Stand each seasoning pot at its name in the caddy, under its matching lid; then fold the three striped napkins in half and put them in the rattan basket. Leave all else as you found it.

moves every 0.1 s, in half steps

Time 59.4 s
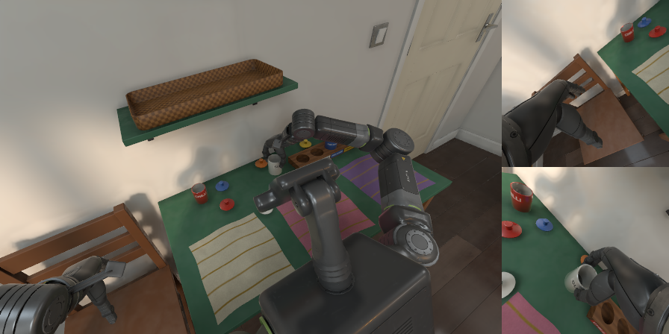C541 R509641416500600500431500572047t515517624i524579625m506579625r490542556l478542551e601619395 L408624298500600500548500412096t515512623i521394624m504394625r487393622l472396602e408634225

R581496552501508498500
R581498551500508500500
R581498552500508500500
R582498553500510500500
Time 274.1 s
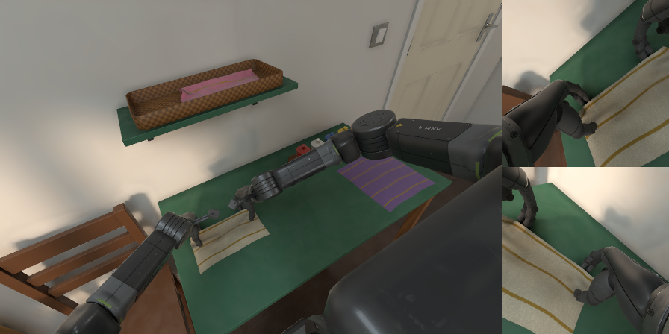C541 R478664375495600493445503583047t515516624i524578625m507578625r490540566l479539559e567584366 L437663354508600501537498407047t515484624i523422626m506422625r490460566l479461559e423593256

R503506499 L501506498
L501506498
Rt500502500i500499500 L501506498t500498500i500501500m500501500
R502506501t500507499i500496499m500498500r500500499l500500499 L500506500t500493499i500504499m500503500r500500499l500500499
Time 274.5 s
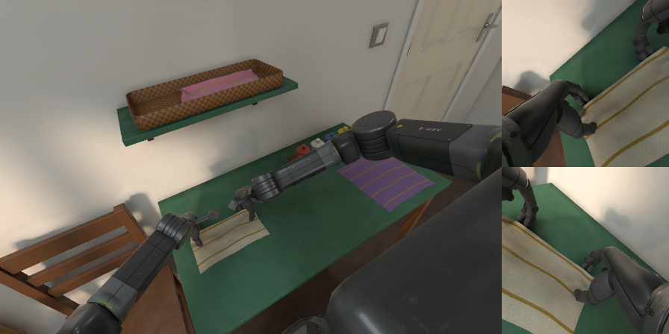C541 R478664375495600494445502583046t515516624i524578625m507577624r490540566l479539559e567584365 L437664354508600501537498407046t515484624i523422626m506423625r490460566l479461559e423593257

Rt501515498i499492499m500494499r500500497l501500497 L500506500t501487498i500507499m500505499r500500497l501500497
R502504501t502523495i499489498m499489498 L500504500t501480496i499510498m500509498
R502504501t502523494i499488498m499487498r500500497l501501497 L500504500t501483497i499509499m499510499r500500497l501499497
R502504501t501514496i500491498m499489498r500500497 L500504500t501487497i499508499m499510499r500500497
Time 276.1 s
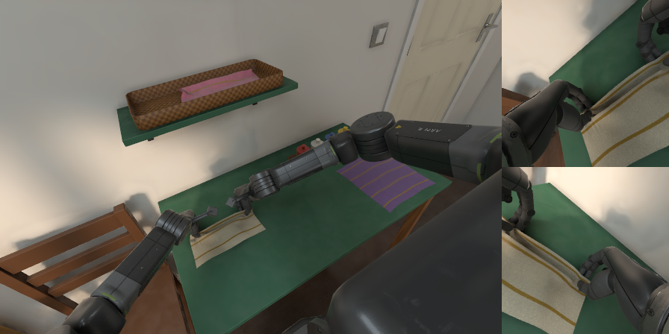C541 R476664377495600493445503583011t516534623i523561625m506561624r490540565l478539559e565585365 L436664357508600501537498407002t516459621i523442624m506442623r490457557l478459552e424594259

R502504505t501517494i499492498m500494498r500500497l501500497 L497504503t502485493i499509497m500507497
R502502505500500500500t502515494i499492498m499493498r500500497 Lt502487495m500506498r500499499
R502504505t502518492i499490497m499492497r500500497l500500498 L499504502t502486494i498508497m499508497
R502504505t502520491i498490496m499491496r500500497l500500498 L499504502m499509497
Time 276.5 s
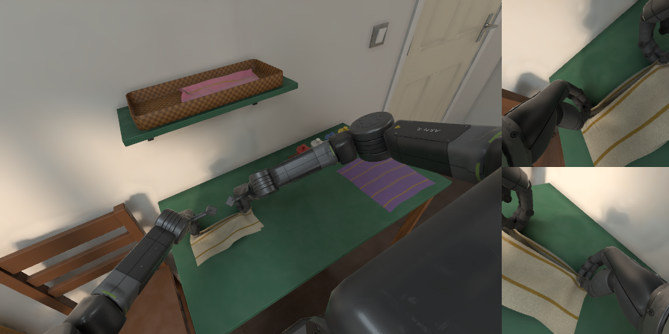C541 R475664378495600493445503583000t516543622i523556624m506556623r491540561l479540555e565585365 L435664357508600501537498407000t517453619i523446623m506445622r490457556l478459551e424594260

R502504505t502521490i498489496m500491496l500500498 L499504502t501485493i498509497
Rt502522490m500490496r500501497l500501498 L499504502i498510497m500509497
Rt503522489l500501498 Lt502484492m500509496r500500499
Rt503523489i498488495m499489495r499501498l500501498 L500506500t502483492i498510496m500509496
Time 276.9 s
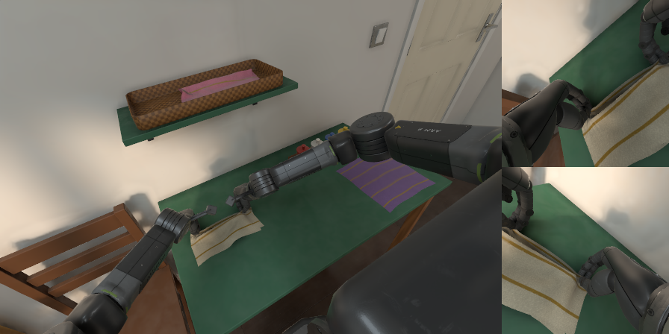C541 R475664378495600493445503583000t516543622i523556624m506556623r491541558l479540553e565585365 L435664358508600501537498407000t517453620i523446623m505447623r490457556l478459551e425594260

Ri498487495r499501499 Li498510496m500509496
Rl500501499 Li498511496
Rr500502499 Lt502482491m500510495
L500506500
Lt502481491i498512495m500510495
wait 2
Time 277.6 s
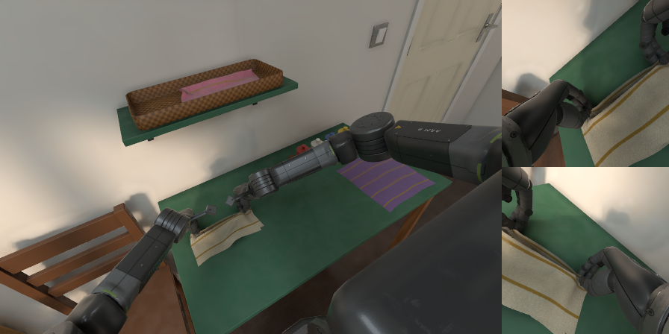C541 R475664378495600493445503583000t516543622i523556625m505555624r490543556l478542551e565585365 L435664358508600501537498407000t517453621i523446624m506448624r490457556l478459551e425594260

Lt502481490m500511495
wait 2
Lt502480490
Lm499511494
hold
Li497513495
hold
Li498513494
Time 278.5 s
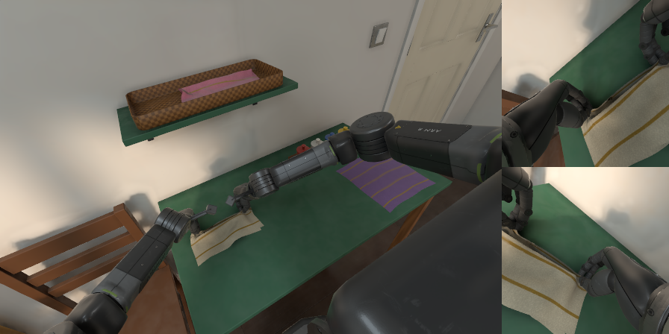C541 R475664378495600493445503583000t516543622i523556625m505555624r490543556l478542551e565585365 L435664358508600501537498407000t516452621i522446625m504448623r490457556l478459551e425594260

hold
Li498513494
hold
hold
R503500503499500502500 L503504497
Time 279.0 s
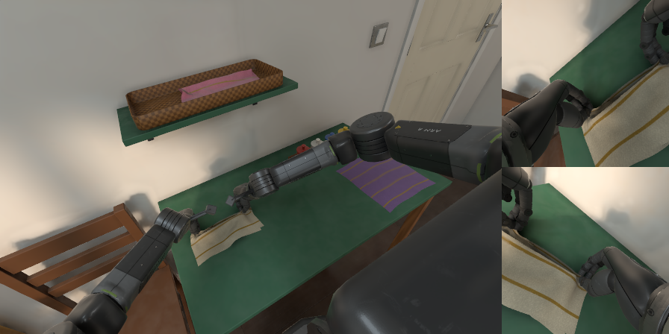C541 R475664378495600493445503583000t516543622i523556625m505555624r490543556l478542551e565585365 L435664358508600501537498407000t517452621i524447624m504449623r490457556l478459551e425594260

R504494501498502506500 L504500495
R504488500499502508500t502524488 L505496493501500503500
R505482498499502508500 L505492491
R504480495499502508500m501490495 L505488491
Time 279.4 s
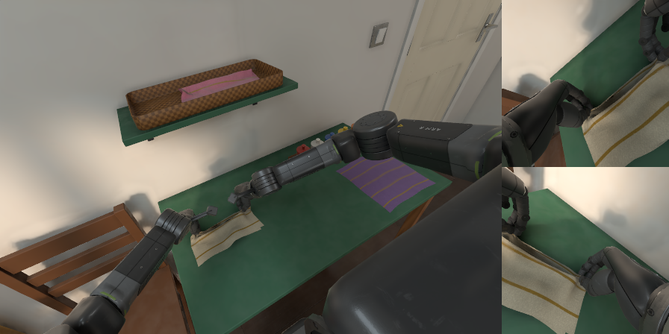C541 R476662378490599492445501584000t517544622i523557625m505554623r490543556l478542551e568585366 L435663357507600502537499407000t517451621i524446625m504449623r490457556l478459551e424594259

R503482497499502508500i498486494 L505486493
R505486498497502507500 L504490495501500503500t501489495i497510496m501506497r500501502l501500501
R504488500495502507500m499490495 L503492497501498503500t499503501i499502499m502499500r500501503l500501503
R504488500495502509500 L503494499t498513504i500497500m502493502r500502508l501503506
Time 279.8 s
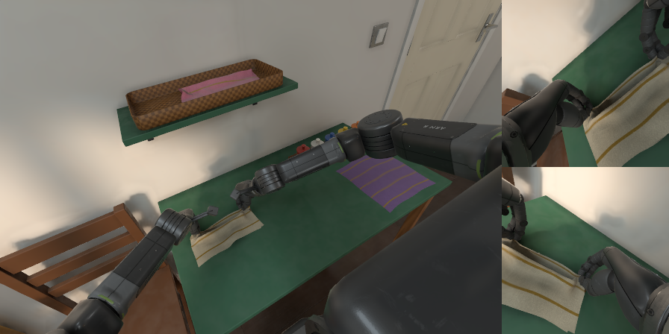C541 R476660378485598490447500585000t518544622i524556625m507553623r490543556l478542551e571585367 L435662356506600502538500407000t518451621i524444625m505449623r490458559l478459553e424593258

R504488500495502509500 L503494499t497514504i500498500m502493502r500501505l501502507
R505488498495502509500 L503494497499500502500t496518504i500496500m501490502
R503488497495502509500i497486494 L503494497t499508501i500498500m500495501r500500502
R503492499 L505494498499500502500t500506500i500495500m500495500
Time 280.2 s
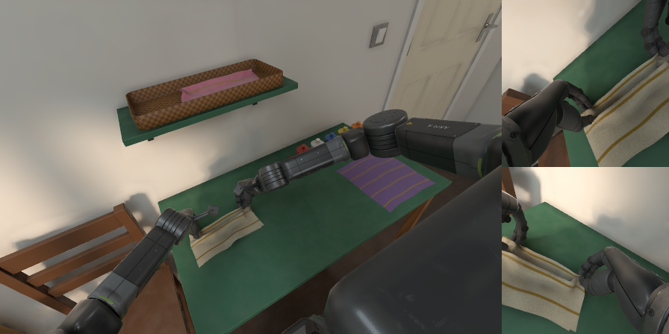C541 R476658378479597487448500585000t518544622i524556625m506553623r490543556l478542551e574585367 L435661356505600502538500407013t515468625i524441625m506439626r490459564l479461559e423593258

R503494499 L507494498499498502500t501500500i500498500m500499500r500500502
L508492496501498503500t500504500i500494500m500496500
R503496499 L508492496t500502500i500498500m500498500r500501501
R501496498 L508492496t500506500i500494500m500494500r500501501
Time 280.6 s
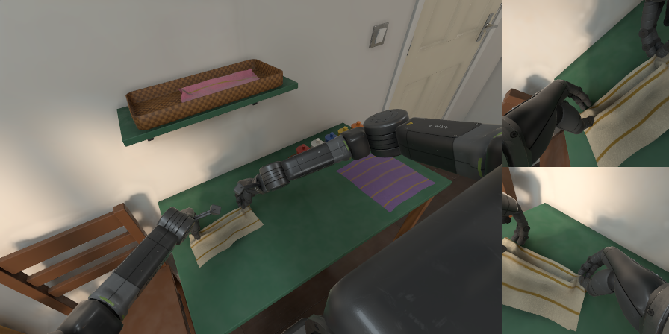C541 R476657378479597487448500585000t518544622i524556625m506553623r490543556l478542551e575585367 L437660355504600502539501408021t515471625i524436625m506435626r490460566l479461559e423593257

R501494498 L508494496499498502500t500502500i500498500m500498500
L508494496t500506500i500494500m500494500
R502496501 L508494496501498503500
hold
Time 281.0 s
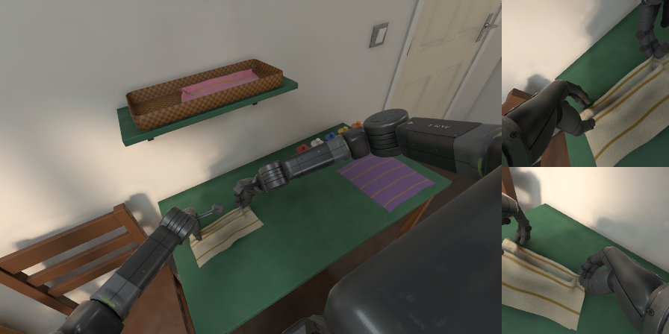C541 R476657377479597487448500585000t518544622i524556625m506553623r490543556l478542551e575585367 L437659355503600502540501408032t515476625i524430625m506430626r490460566l479461559e424593257

hold
R503496499
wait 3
L500498500t500499500i500501500m500501500
L496498500497500501500t500496500i500502500m500503500
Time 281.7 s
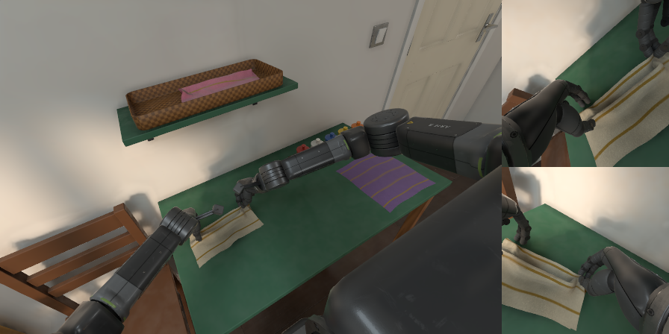C541 R476657378479597487448500585000t518544622i524556625m506553623r490543556l478542551e575585368 L437659355503600503540501408034t515478625i524429625m506428626r490460566l479461559e424594257

L489498500497498501500t501495499i500501500m500502499
L485500501497498501500t501491498i499503499m500504498r500499498l500500499
L487506501497496501500t500499500i499500500m500501500r500499500l500500501
L491510501t500497500i500502500m500502500l500500499
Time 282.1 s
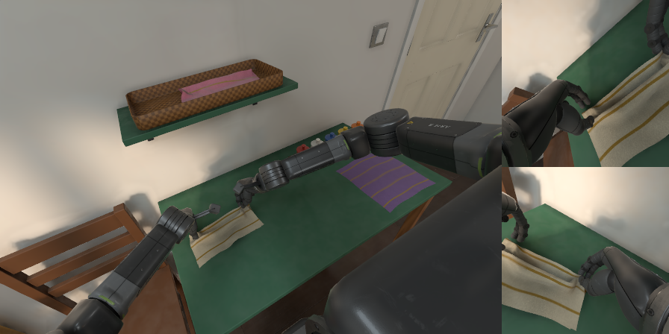C541 R476657378479597487448500585000t518544622i524556625m506553623r490543556l478542551e575585368 L434660355502600501541500409024t515471623i523432625m506432624r490459565l479461559e424593258

L498510499t500494499i500504500m500503500r500500498l500500498
L500506500t500502500i501501500m500500501r500501501l500500501
L501502498500498500500m500499501l500500501
hold
